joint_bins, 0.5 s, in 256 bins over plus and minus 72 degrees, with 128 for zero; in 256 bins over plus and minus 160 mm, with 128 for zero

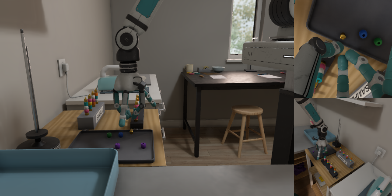R joints 7 44 103 0 33 28, 586 -60 73, 0 0 -100, 82 -57 0, 9, tips 0 -12 145, 110 -36 132, 7 9 146, -8 11 146, -112 -36 130. Torso joints 748. Base. Camera 632 669 313, -14 -96 -24, -99 15 -2

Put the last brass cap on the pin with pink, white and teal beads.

128 134 126 128 124 128 14 128 126 130 129 128 127 129 130 130 127 128 130 126 128 127 128 128 128 128
